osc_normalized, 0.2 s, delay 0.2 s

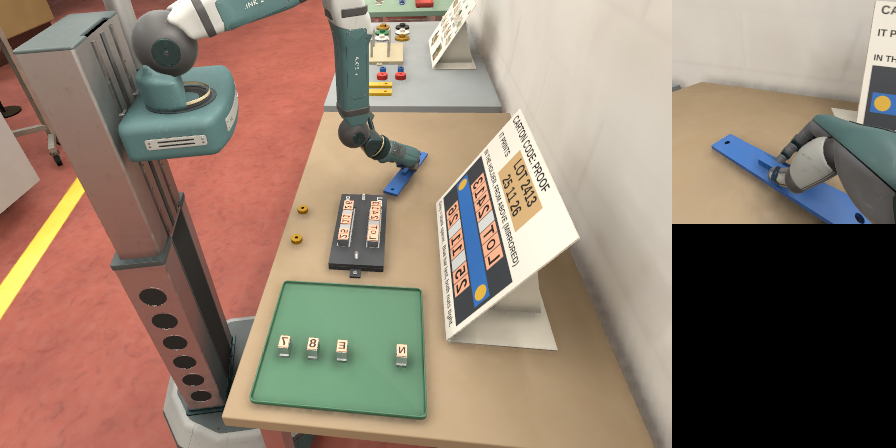R 576 150 28, 24 52 -82, 91 -42 0, 1, tips 16 36 124, 16 58 126, 7 45 63. Base. Camera 296 -849 671, 5 77 -63, 99 -11 -5

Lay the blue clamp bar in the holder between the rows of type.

[0.000, 0.000, 0.000, -0.142, 0.045, 0.136, 1.00, 0.000, 0.000, 0.000, 0.000, 0.000, 0.000, 0.000, 0.000, 0.000, 0.000, 0.000, 0.000]
